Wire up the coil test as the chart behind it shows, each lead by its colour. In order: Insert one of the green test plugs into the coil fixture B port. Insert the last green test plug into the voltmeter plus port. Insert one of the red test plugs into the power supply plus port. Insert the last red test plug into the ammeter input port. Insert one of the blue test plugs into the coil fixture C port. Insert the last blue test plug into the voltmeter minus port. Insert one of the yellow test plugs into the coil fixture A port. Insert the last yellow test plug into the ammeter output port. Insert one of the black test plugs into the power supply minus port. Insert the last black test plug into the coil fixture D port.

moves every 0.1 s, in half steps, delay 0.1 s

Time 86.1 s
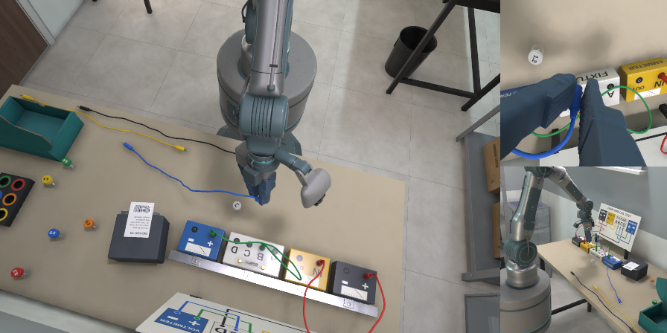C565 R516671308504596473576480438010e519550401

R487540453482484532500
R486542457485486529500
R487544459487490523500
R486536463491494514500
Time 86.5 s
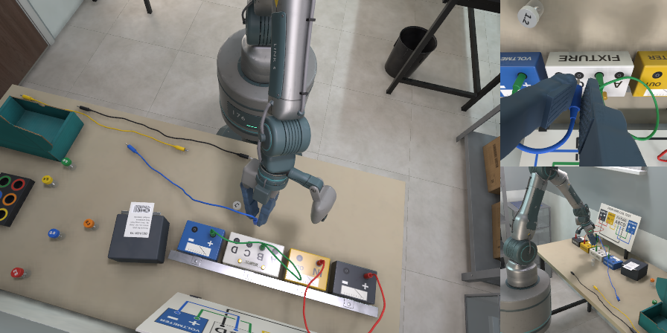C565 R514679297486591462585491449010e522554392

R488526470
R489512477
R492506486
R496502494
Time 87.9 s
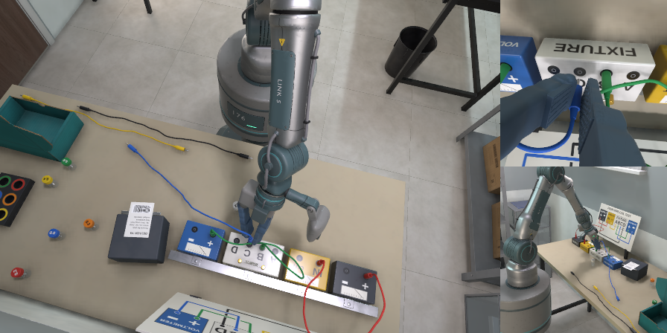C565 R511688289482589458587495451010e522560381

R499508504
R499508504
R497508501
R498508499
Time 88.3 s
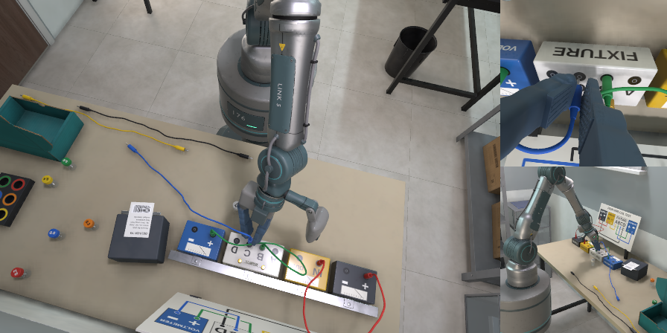C565 R511690289482589459587495451010e522560380

R499508497
R500508500
R499508502
R499508504
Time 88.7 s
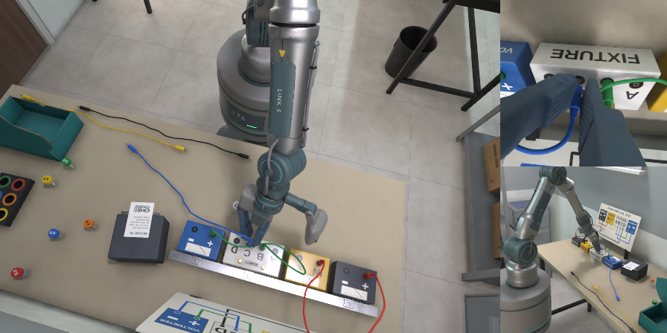C565 R511692288481589458587495451010e522562378

R499508504
R499496502
R499496502
hold
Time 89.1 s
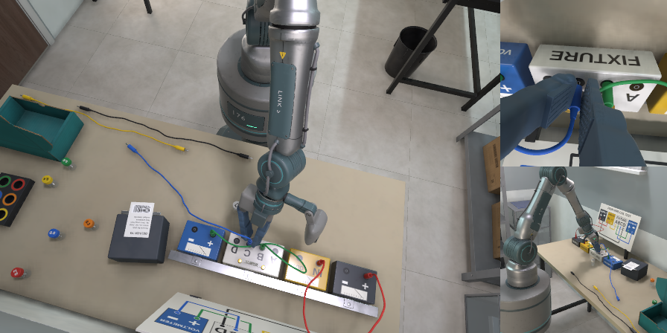C565 R511693289482589459587496451010e522562377

hold
hold
hold
R499500504
R500504506
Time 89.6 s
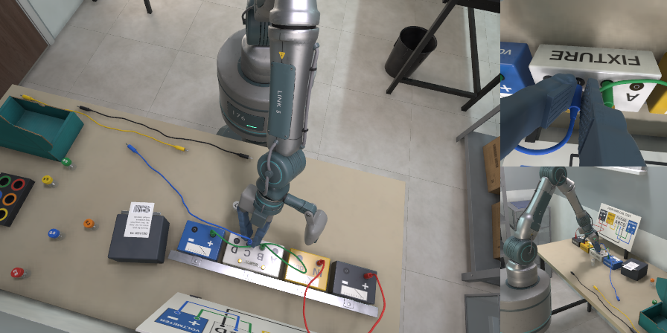C565 R511693288482589459587495451010e522562377

R500508506
R500514506
R500516506
R500518506
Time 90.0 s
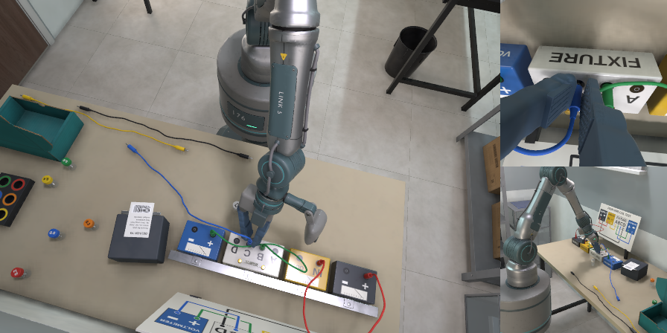C565 R511693289481589458587495451010e522562377

R500522506
R500524506
hold
hold
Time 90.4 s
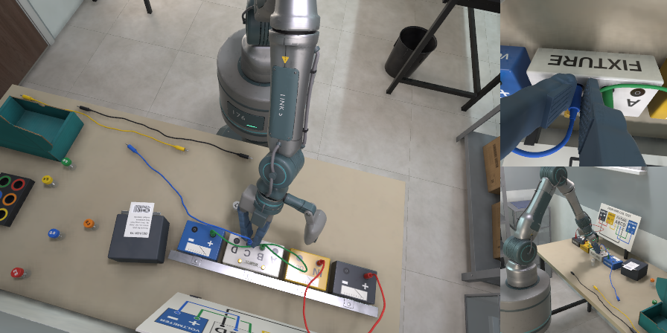C565 R511695289481588457587495452009e522563376

R500516506503500499495
hold
hold
hold
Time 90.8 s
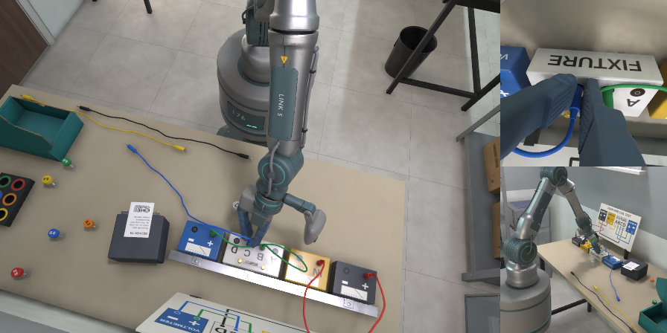C565 R511695289482589457587495452009e522563376

hold
R500504506
R500494506502502501510
R500492506502502501508
hold
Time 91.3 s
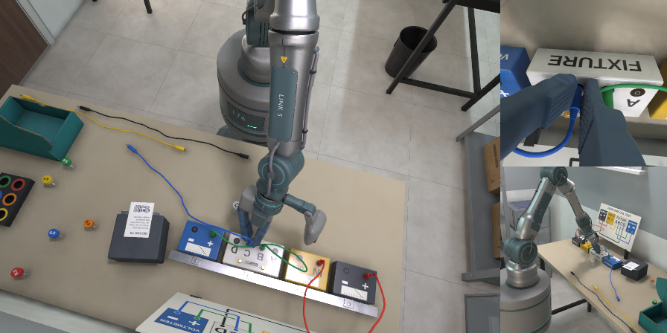C565 R511694289481589458587495451014e522563376

hold
R499496504
R499484502
R501468503502498501500
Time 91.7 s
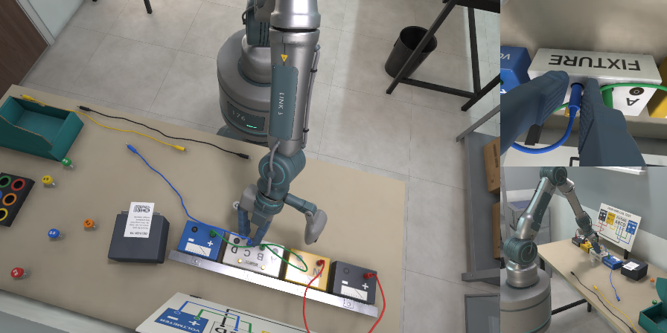C565 R511694289481589459587496451017e522562377

R502448511508494501500
R499438521516488502500
R484446539525484503500
R464464553530480505500
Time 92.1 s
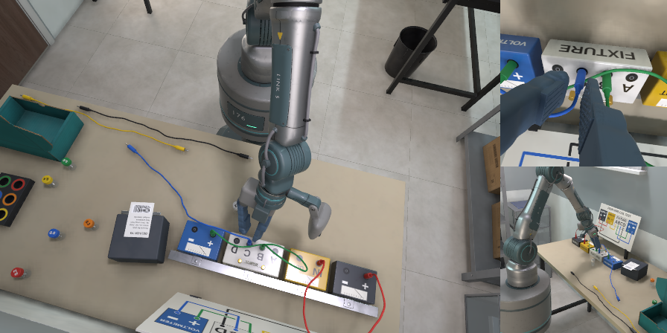C565 R511684292482592464590500456017e522559383

R448484560532478505500
R441496562535478504521
R437502560535478504500
R436504558534478506500
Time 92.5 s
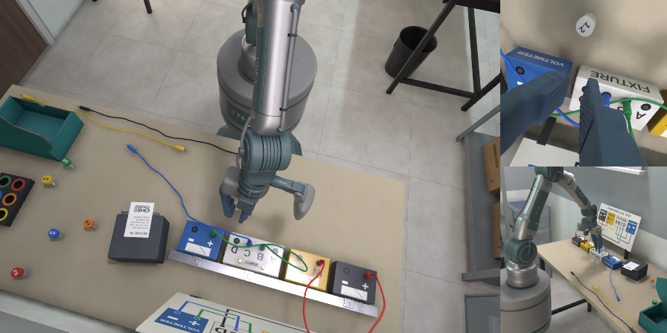C565 R501681303484597483595511471020e518556387

R434506557532478505500
R434506557534478506500
R433506554534478506500
R436506553534478506500
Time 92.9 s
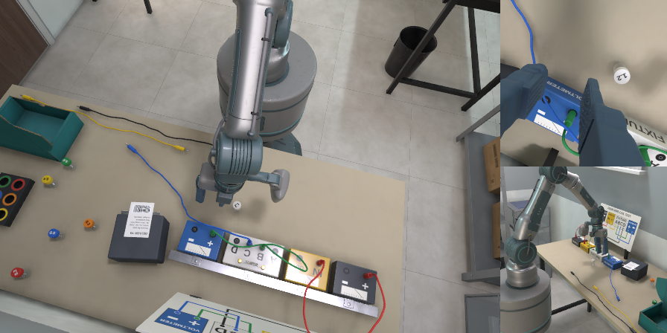C565 R488682314482598503598519490038e513557385

R435508555534478506500
R435508555533478508500
R435506555533478508500
R436506553532478505500
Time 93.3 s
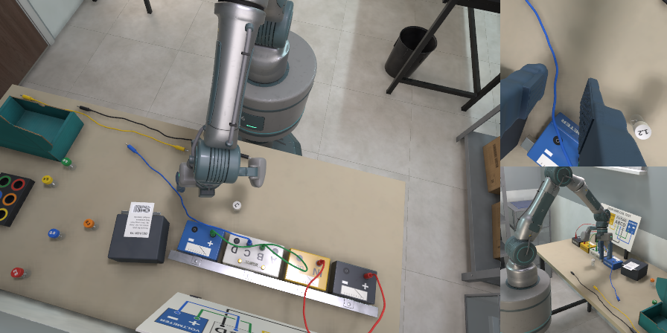C565 R475684324476595522597522510038e509560382

R436506553532478505500
R434506552534478506500
R436506553533478508500
R436506551533478508500
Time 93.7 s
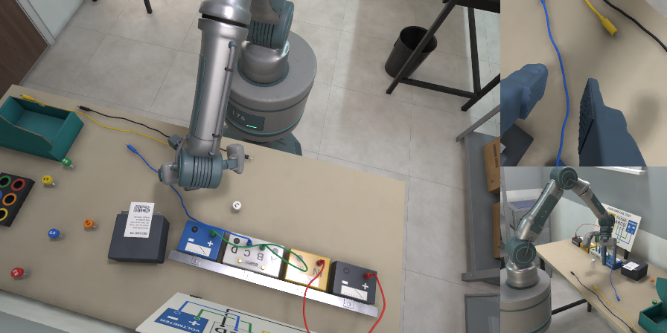C565 R460686336467586540592520533038e503565376

R436506551531478507500
R436506551534478506500
R436506551534478506500
R436506551534478506500
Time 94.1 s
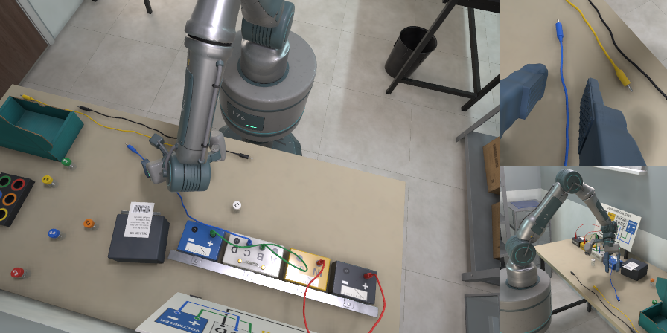C565 R449687345459575551586515548038e499568373

R436506551531478507500
R437506549532476505500
R439506550532476505500
R437508549534478506500
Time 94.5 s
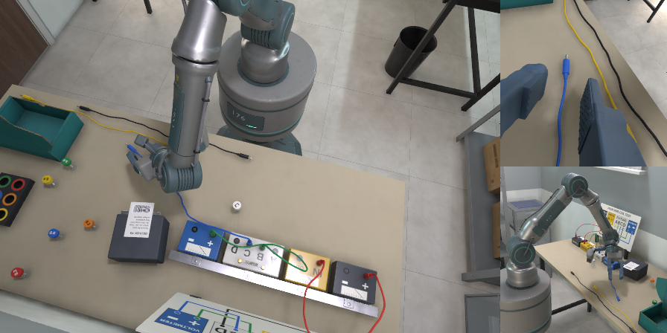C565 R436689355447561559577504564038e494572370

R437508549533478508500
R440512546531478507500
R457520535528480506500
R473528522522484504500
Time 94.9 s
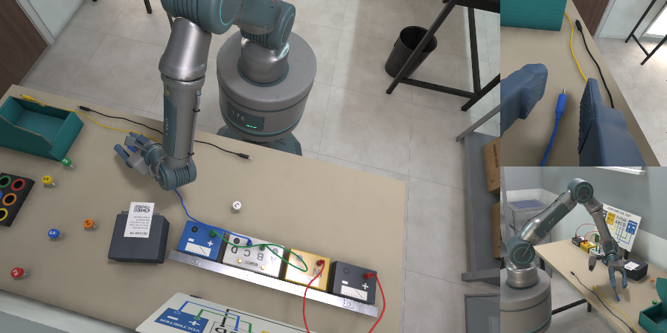C565 R423691364436545562567492574038e487578366

R490528509512490502500
R499522504504496501500
R501512503
hold
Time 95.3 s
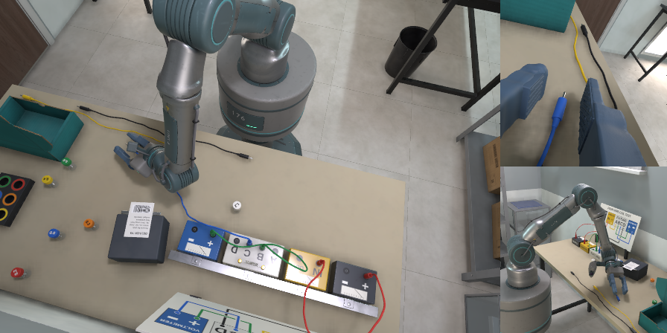C565 R421697366432539562562486577038e484585362

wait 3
R502498501
R504498499
hold
hold
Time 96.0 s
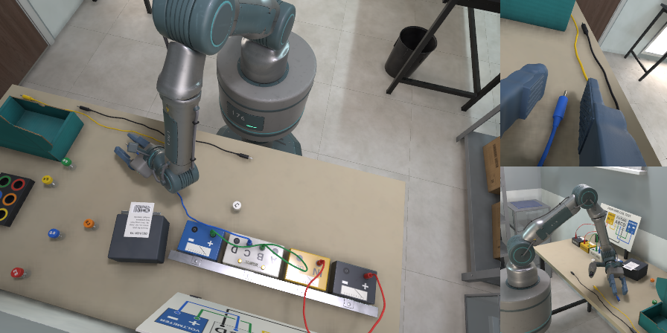C565 R421697366432539562562487577038e484585362

hold
R499498502500500500479
R500500500
R498504499
R499508497
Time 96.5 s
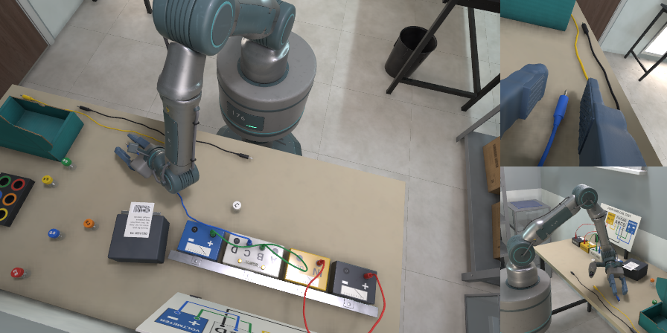C565 R421698365432539562562487577022e483586361

R497508497
R499508497
R499508497502502501500
R499508497
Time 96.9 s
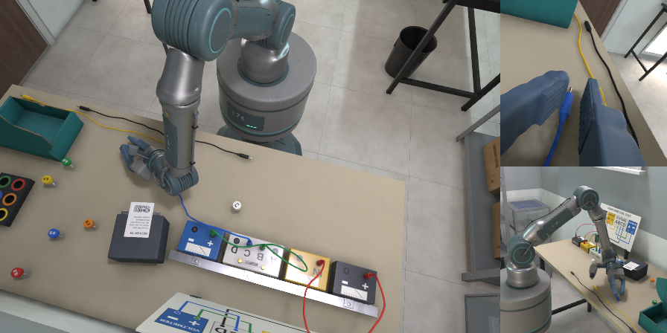C565 R420700365432539562562487577017e483587361

R497508497
R497508501
R499508502
R502510501
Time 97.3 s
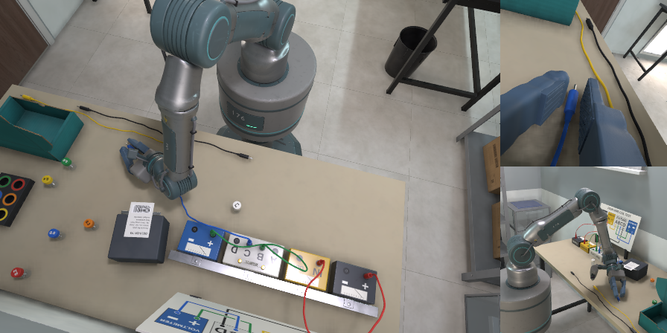C565 R420702364433538563563486576017e482590359

R502510501
R502510501
R501510503
R501498503
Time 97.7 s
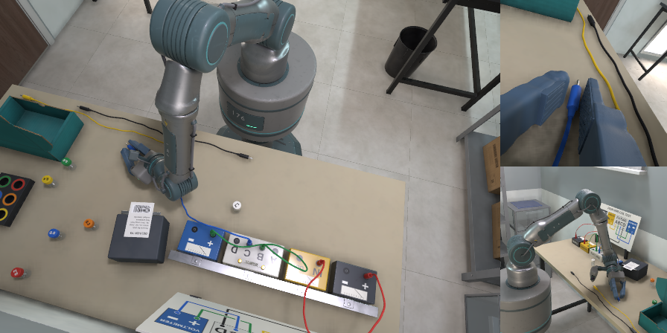C565 R420704364432538563563486576017e481591358

hold
hold
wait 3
R500502500
R500504500500500500490
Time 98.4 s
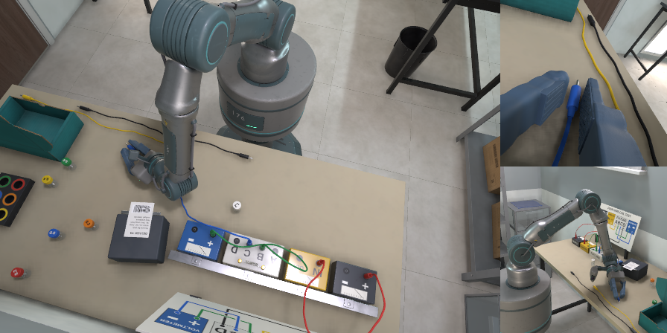C565 R420704364432539563563486576017e481591358

hold
hold
hold
hold
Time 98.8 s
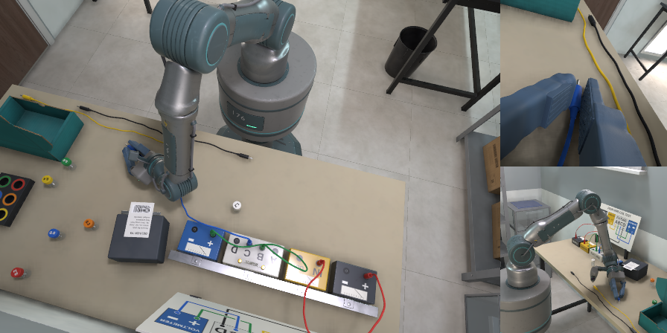C565 R419704364432538563563487576010e481592358

hold
R503484503498500499496
R504462501
R513428494492504497500
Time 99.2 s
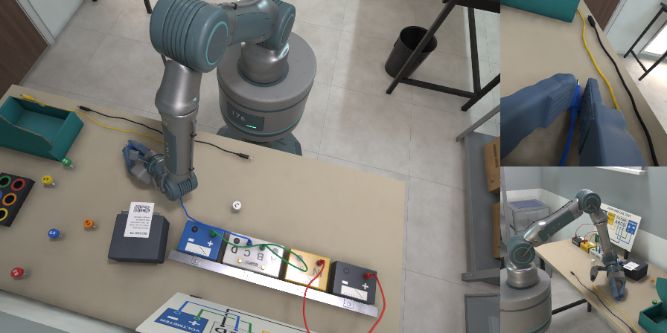C565 R420701364432539562563487577010e482589359

R525408484485510494500
R537396475477514492500
R543396469474516490500
R546396468472516490500
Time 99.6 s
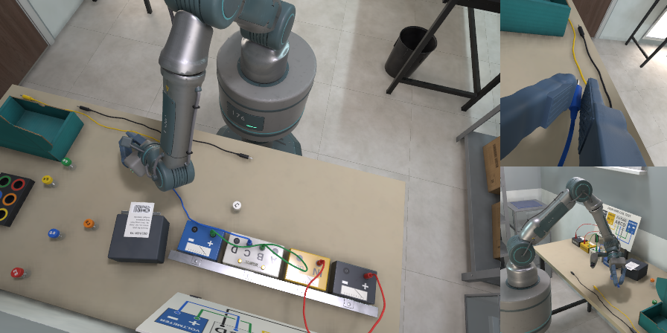C565 R425684360438549562567492573010e488577368

R546398468472518490500
R547398466471518492500
R545398463470518489500
R540398459470518489500
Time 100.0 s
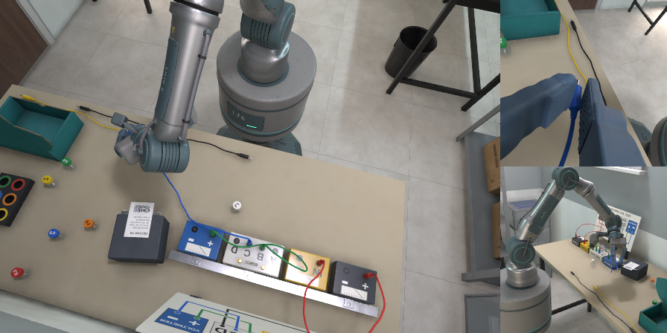C565 R434664353449565557575502566010e497563382

R531398456472518490500
R519402447472518490500
R509404440472516490500
R499408432470516489500
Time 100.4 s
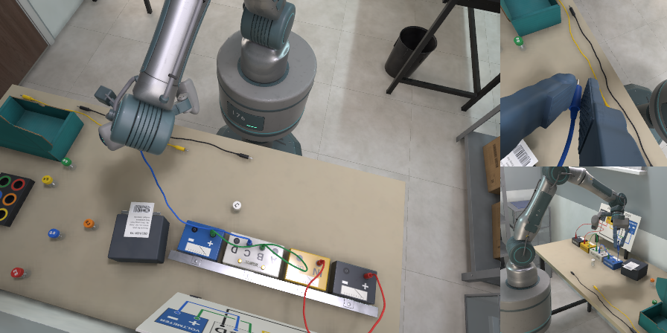C565 R440644343462579547583508555010e502556392

R493414425469516491500
R491420420469518491500
R495428415471518492500
R518450411472516490500
